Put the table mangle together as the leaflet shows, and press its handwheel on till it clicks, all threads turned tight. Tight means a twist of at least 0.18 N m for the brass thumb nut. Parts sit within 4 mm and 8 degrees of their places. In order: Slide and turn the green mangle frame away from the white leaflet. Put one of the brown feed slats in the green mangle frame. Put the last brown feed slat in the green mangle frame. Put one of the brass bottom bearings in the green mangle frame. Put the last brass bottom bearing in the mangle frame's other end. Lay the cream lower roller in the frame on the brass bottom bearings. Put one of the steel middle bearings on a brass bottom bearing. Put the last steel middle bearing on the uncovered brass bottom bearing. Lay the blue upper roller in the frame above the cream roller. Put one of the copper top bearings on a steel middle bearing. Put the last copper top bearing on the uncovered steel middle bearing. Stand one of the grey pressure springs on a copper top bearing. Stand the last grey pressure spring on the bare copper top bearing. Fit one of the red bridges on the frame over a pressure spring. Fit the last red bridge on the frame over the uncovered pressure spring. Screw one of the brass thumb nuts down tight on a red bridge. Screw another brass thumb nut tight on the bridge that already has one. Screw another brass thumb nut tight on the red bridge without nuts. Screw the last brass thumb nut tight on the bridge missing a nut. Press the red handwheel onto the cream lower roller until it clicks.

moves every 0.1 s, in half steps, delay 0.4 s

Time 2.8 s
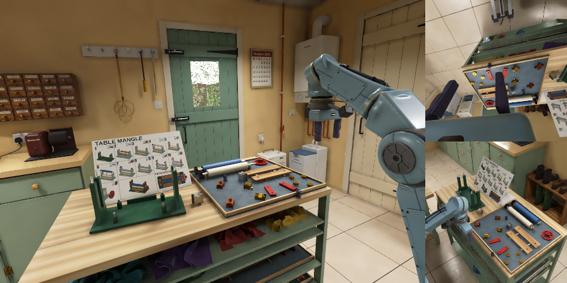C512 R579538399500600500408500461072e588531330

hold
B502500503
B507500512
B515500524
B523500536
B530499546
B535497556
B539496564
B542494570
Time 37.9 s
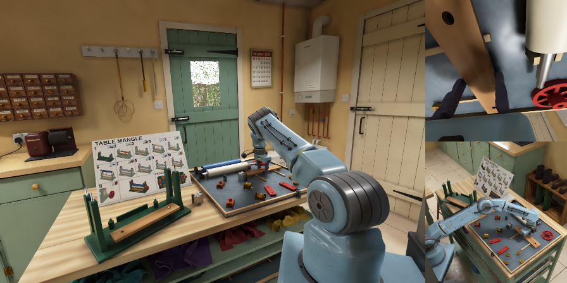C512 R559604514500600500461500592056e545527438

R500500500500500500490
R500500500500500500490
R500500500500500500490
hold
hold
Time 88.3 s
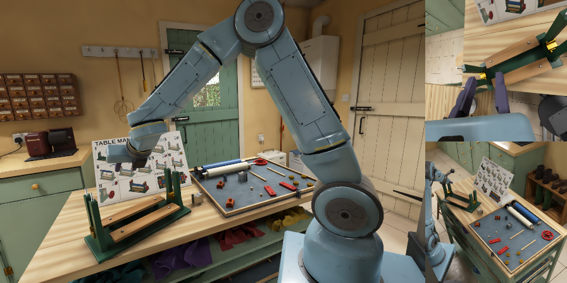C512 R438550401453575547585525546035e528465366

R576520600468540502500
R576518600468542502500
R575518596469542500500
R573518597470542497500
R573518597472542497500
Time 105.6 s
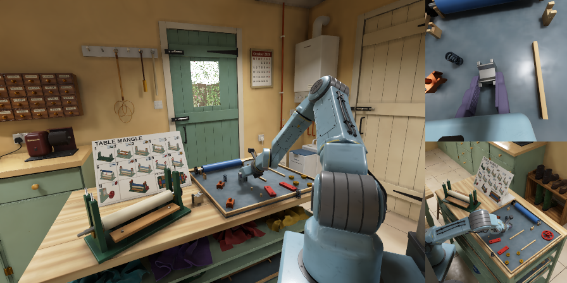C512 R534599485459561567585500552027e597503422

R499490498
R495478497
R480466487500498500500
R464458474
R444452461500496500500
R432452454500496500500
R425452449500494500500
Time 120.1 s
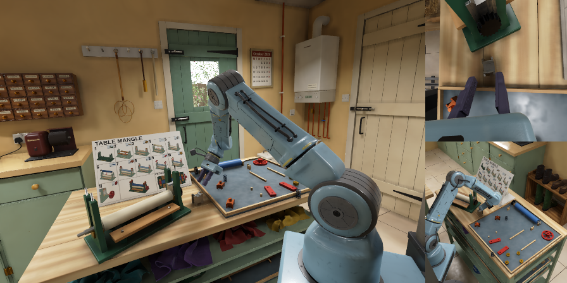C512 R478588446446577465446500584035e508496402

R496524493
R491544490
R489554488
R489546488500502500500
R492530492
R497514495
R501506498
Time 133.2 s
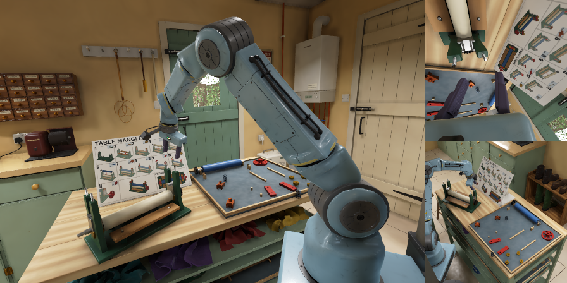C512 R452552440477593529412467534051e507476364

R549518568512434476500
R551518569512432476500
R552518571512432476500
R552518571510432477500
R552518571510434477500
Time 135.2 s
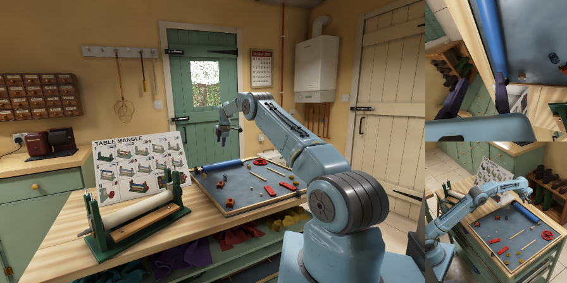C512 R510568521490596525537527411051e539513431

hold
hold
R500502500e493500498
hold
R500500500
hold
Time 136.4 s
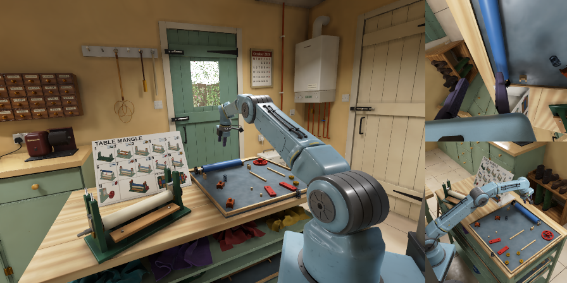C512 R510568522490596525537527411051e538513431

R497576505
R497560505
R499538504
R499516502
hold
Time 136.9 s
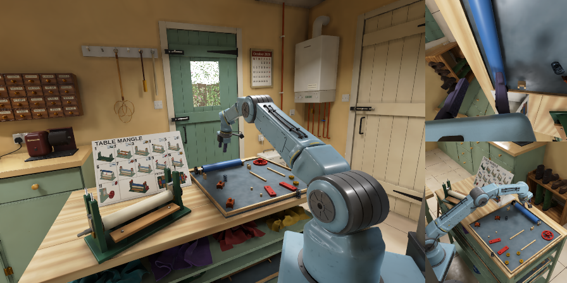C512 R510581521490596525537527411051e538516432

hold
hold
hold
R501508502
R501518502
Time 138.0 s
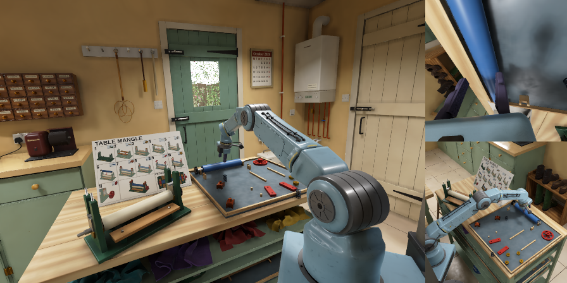C512 R510594523490596525537527411051e537523435

R499510504
R499500504
hold
hold
R500500500500500500460
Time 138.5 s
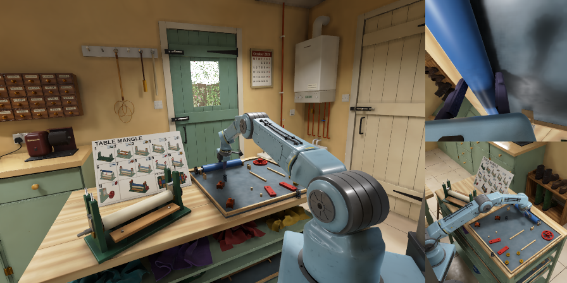C512 R509603525490596525537527411051e537530437

R500500500501500502460
R500500500500500500460
R500500500500500500460
hold
hold
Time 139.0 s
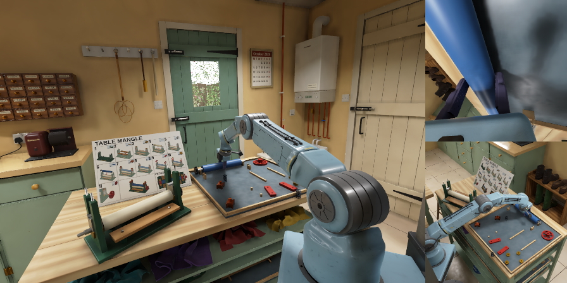C512 R509603525489596526537528411041e537530437

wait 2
R500488500
R500470500
R501434502
R501402502
R500382500
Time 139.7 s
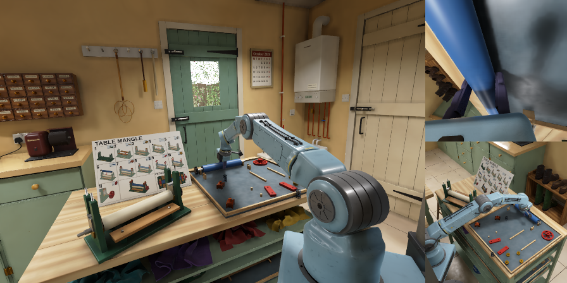C512 R509602525489596525537527411041e537530437

R499378498
R495380495
R488394487
R478410473
R471424460501504502500
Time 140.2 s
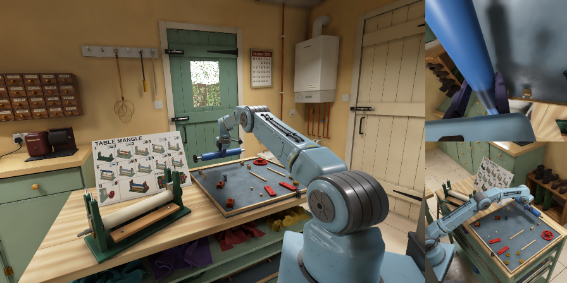C512 R509575524489596525537527411041e537521434

R461440446499512502500
R452452436495522505500
R442466420494536508500
R434478406490548511500
R428486399490556511500
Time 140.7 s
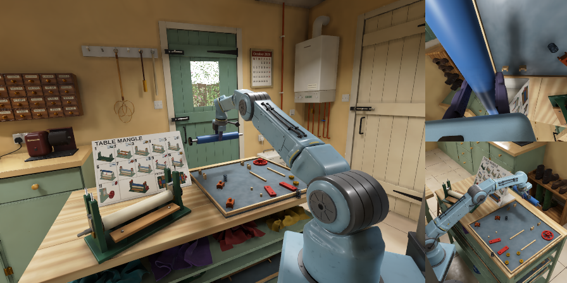C512 R503556516490596525533527409041e534507426

R429490401490562511500
R432492404488564511500
R434492406488564511500
R435492409490564509500e452476436
R435492407490568509500
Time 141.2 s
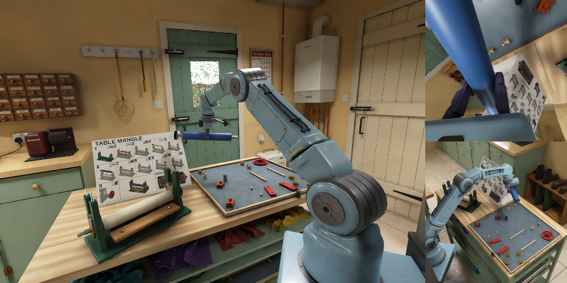C512 R485552491492598521485519403041e524490408

R436494411489568507500
R440494414491566506500
R439494415491566506500
R436492411491566504500
R438492413490566503500
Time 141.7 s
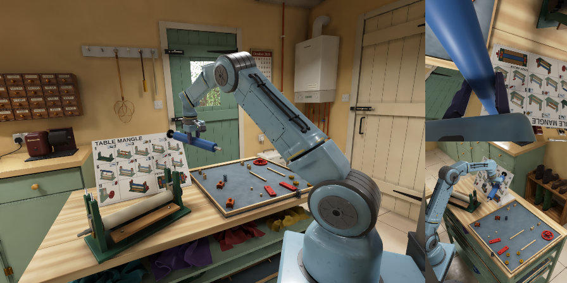C512 R467551465494599514427505431041e512484391

R436494411490568503500
R435494407492568502500
R435494407492566502500
R432496404492564500500
R429498403494562500500
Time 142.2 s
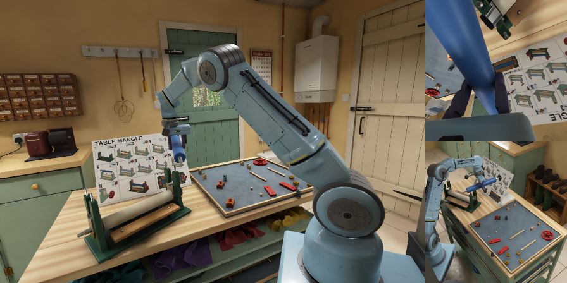C512 R449550441496600508401497490041e502483375

R439504415496552499500
R450512426496544499500
R465522451496532499500
R477532469496524499500
R490546484498520499500
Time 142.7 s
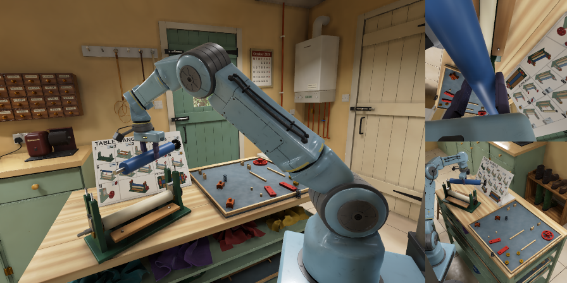C512 R431551416498600503412497548041e492488360

R495560489498516499500
R498552494498510499500
R501534498
R502510499
Re494508493
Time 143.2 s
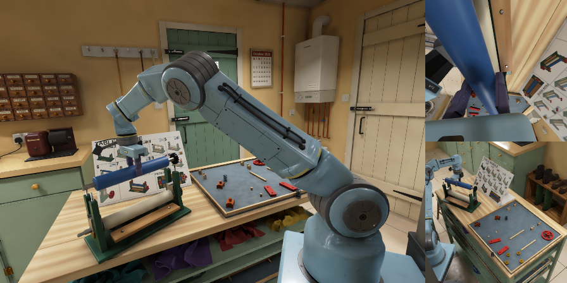C512 R425563407499600500427499568041e486493355

hold
hold
hold
hold
hold
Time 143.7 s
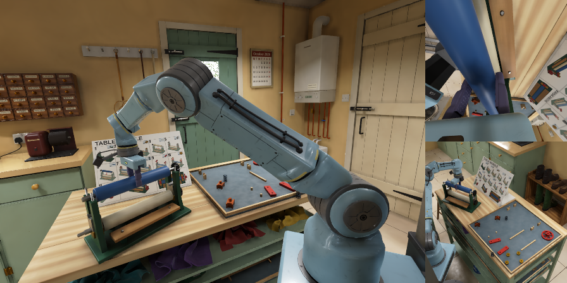C512 R425568407499600500428500569041e484496354

R502506501499502498500
R502518501
R502532501
R502538501
R502534501
R502524501
R502516501
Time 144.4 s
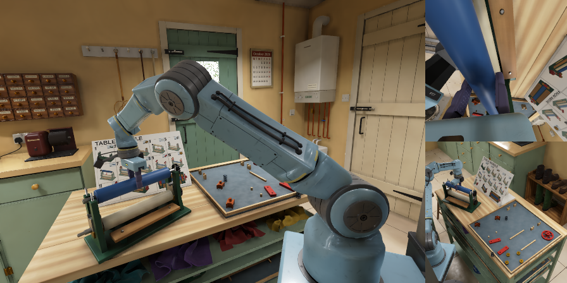C512 R425571407500600500428500570041e482498354

R500514500
R500512500
R502510499
R502504499
hold
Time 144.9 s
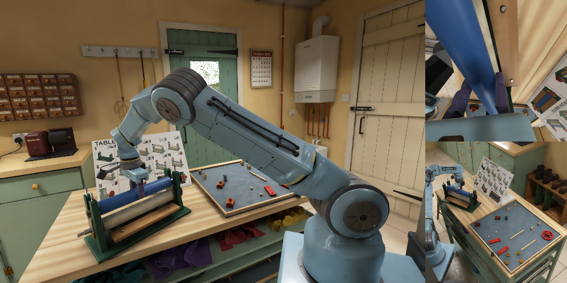C512 R425581407500600500428500570041e480501355

hold
R502502499502500499510
R502502499502500499509
hold
hold
hold
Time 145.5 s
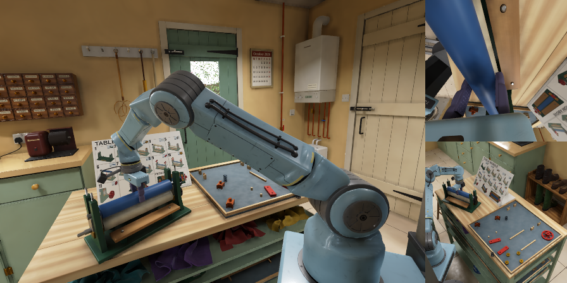C512 R425582408500600500428500570041e480501355

hold
R498490501
R497476503498502501471
R499456502
R504442501500500500500
R515446502500498500500
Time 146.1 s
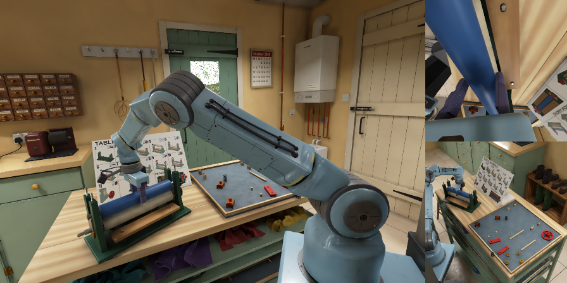C512 R425582407500600500428500570050e480501355

R528458503500496500500
R550476503500494500500
R570488500500492500500
R590500497500490500500
R599510493500488500500
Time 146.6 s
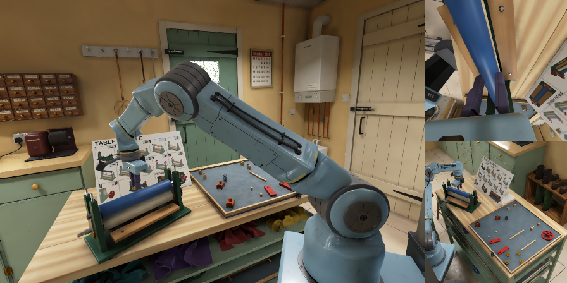C512 R427570408500600500428500570021e485495354

R604514487499488498500
R602516488499488498500
R601518492500486500500
R602520496500486500500
R600522503499484498500
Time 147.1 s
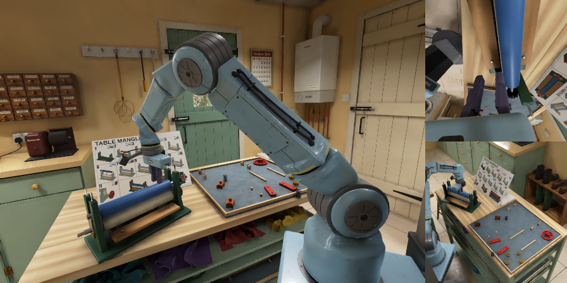C512 R450569407499600500422499563021e498480352

R597524514499482498500
R588526535499480498500
R581532556499476498500
R570534569500476500500
R564532570500480500500
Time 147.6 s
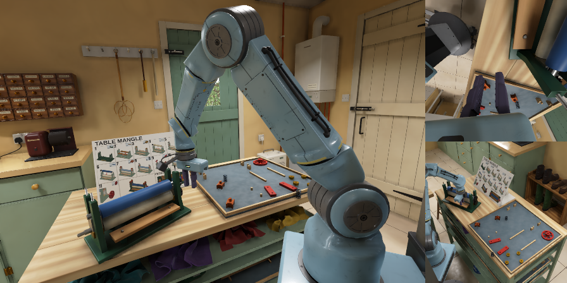C512 R477575407499600500414500551021e512471355

R565532558502484499500
R560530538502488499500
R544522519500494500500
R527518509
R511510501
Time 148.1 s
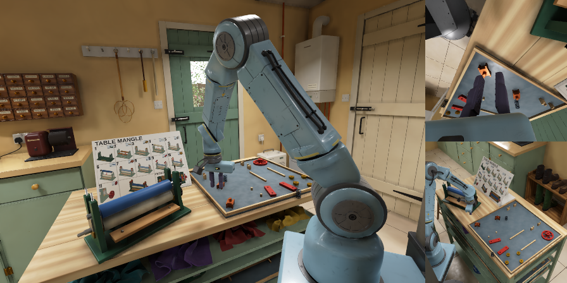C512 R498584423500600500405500532021e515473372

hold
hold
hold
hold
R504510501500498500500
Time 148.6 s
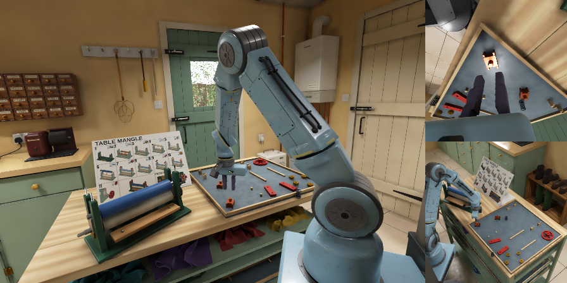C512 R506589427500600500404500528021e517474377

R506524500
R504540501
R502550499
R502544501
R502530501
R504514499
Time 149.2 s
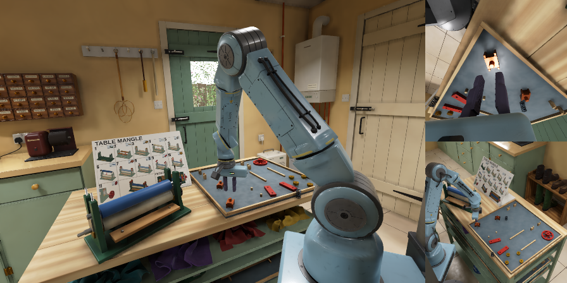C512 R507592427500600500404500527021e516476380

hold
R501500498
R501500498500500500479
R500500500
hold
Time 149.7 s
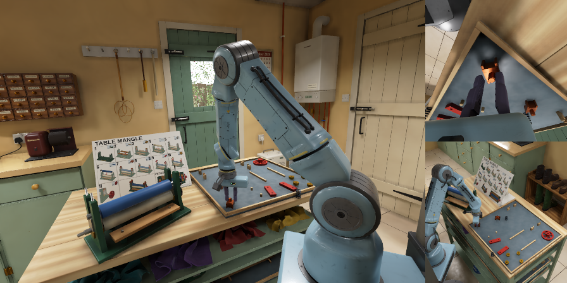C512 R508601427500600500404500528021e514480385

hold
hold
hold
hold
hold
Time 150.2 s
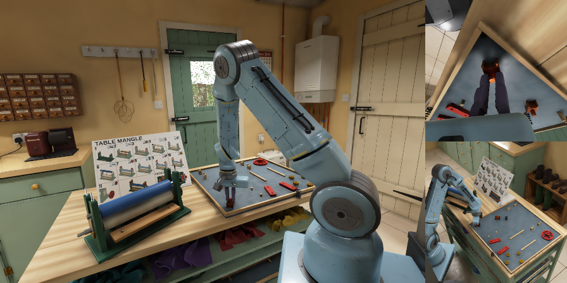C512 R508601427500600500404500528011e514480385

R500488500
R500472500500498500500
R494448500500492500500
R484426500500484500500
R467414500500476500500
R455414501500468500500
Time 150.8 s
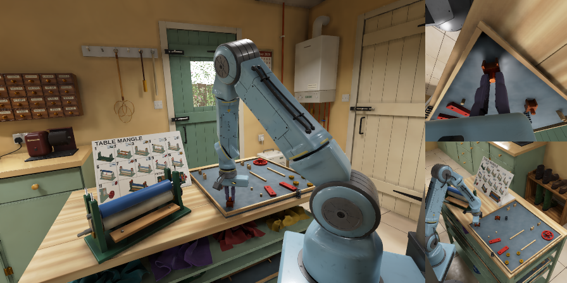C512 R508598427500600500404500527011e515478383

R445422504500464500500
R441430503500462500500
R440440501500462500500
R438444502500464500500
R436448502500462500500
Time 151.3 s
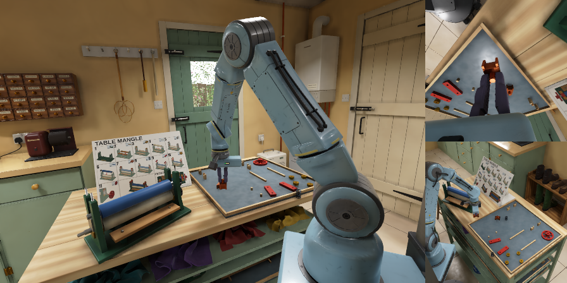C512 R497574427500600500400500499011e521470371

R436452502500462500500
R435452503500464500500
R428454502501464502500
R424458503501464502500
R422462502500464500500
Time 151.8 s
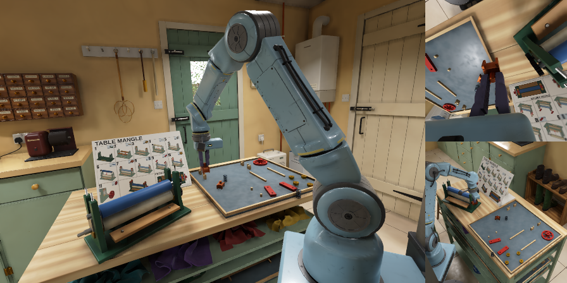C512 R482561427500600500406500467011e521469369

R424476501500468500500
R430492502500474500500
R447516503500480500500
R463536501500484500500
R482538501501490502500
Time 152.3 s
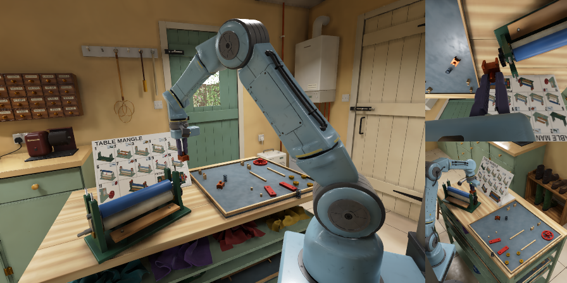C512 R461550428500600500422500438011e514474371

R494528500
R500514500
hold
hold
hold
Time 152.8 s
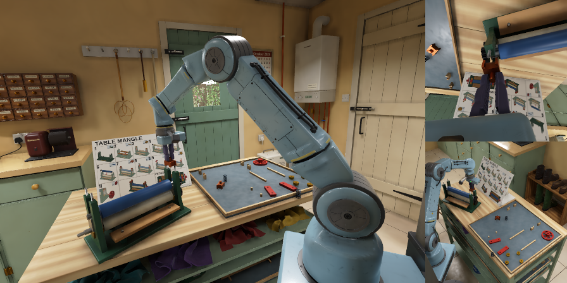C512 R452558428500600501430500428011e507479374

hold
R500502500
R500504500
R501506502
R502508501
R502508499
R500508500
R500508500
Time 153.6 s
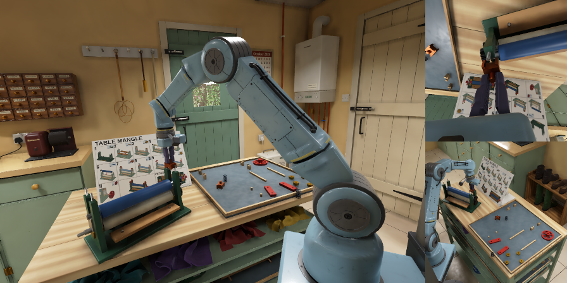C512 R452559428500600501430500428011e507480375

R500510500
R500508500
R500506500
hold
R500502500
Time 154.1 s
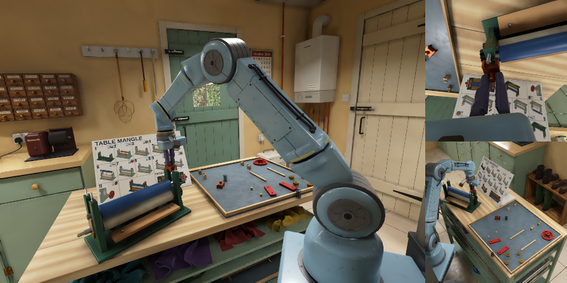C512 R453561428500600501430500429011e506480375

R500500500
hold
hold
R500512500
R500526500
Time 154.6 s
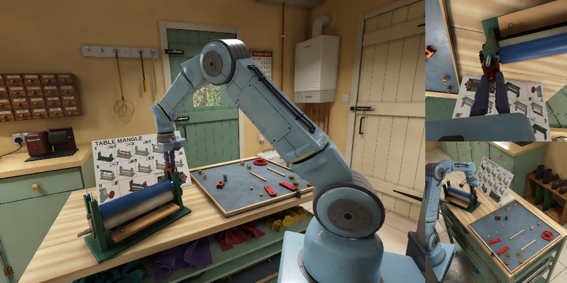C512 R452563428500600501430500429011e506481375

R500542500e484512502
R502550499501502502500e482514503
R500540500
R500524500
R500510500
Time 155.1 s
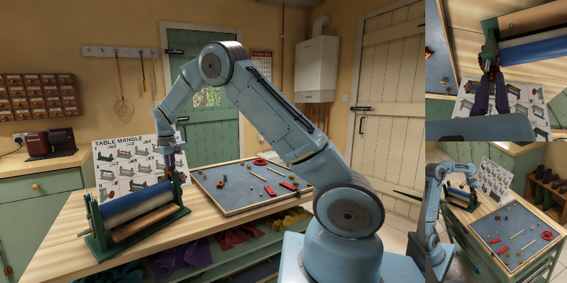C512 R453568428500600501430500429011e504482376

hold
hold
R500502500500500500510
R500502500500500500506
hold
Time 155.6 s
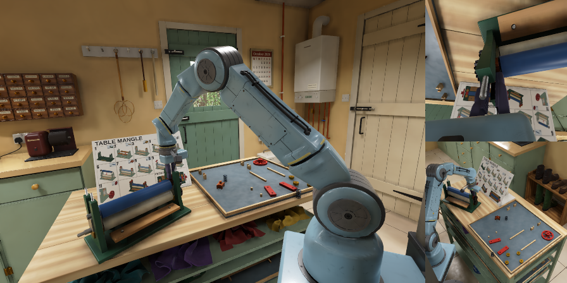C512 R453574429499600501429500429011e502484377

hold
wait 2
R499488498
R497472497
R498450499
R500436500
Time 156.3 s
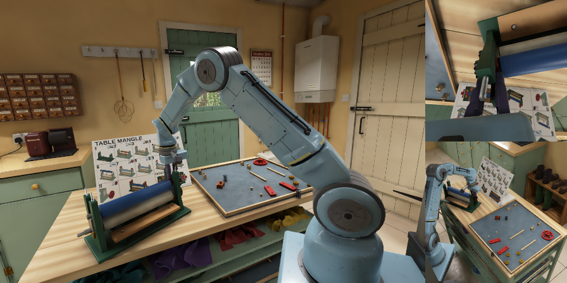C512 R453575428499600501429500429017e502484377

R502440501
R505458505
R520486520499506498500
R538506536499516498500
R559526551500532500500
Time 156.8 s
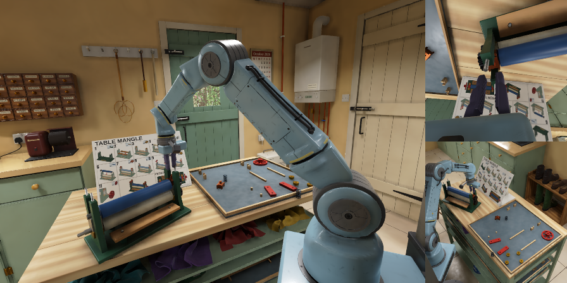C512 R453561428499600501429500429017e506480374

R569540560500548500504
R575548567500558500500
R575550567500564500500
R578548569500566500500
R578548569500568500500
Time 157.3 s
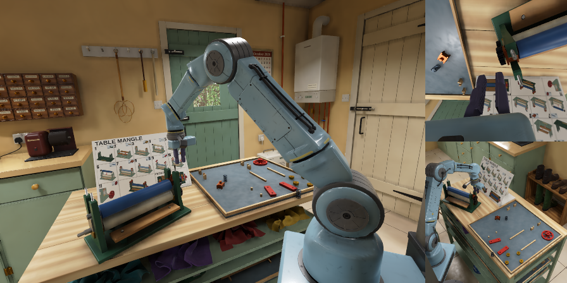C512 R464565439499600501415500448019e509480379

R577548567500564500500
R580548568499562498500
R570544562500550500500
R557540551500536500500
R540534533500522500500
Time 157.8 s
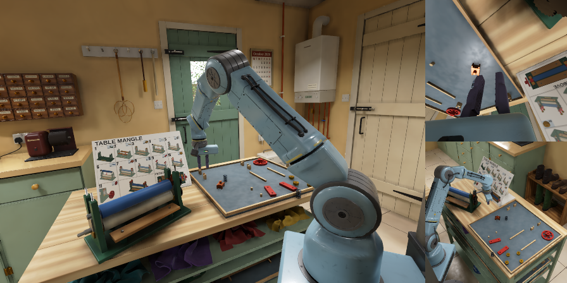C512 R488580459500600500401500513021e508487390

R519524518500510500500
R508512506
hold
R500500500
hold
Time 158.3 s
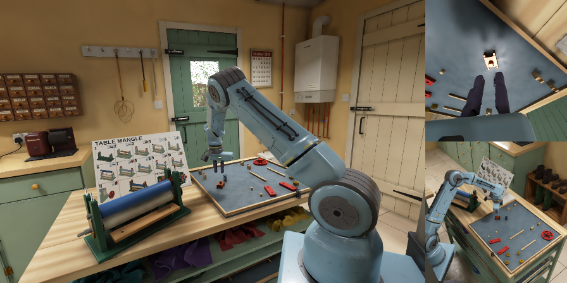C512 R499589470500600500407500537021e509495401

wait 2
R502510499
R502522499
R502540499
R502552499
R502544499
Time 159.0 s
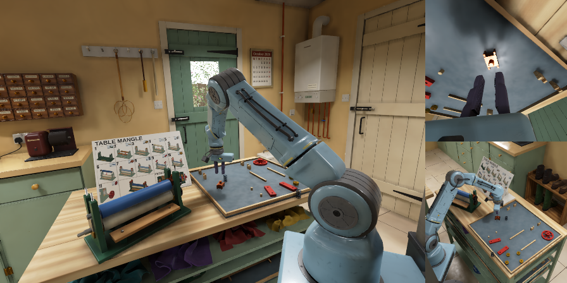C512 R499589470500600500407500537021e509495402

R502530499
R502514499
R504504499
hold
hold
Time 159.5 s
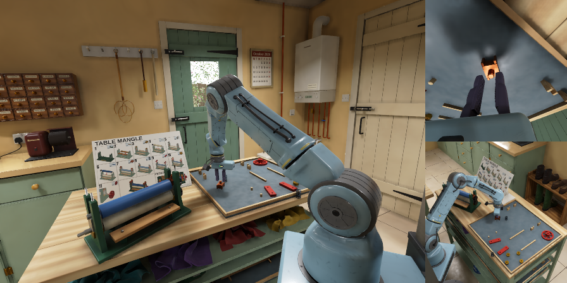C512 R500599470500600500407500537021e507500405

R500500500500498500479
hold
R500500500500500500500
hold
hold
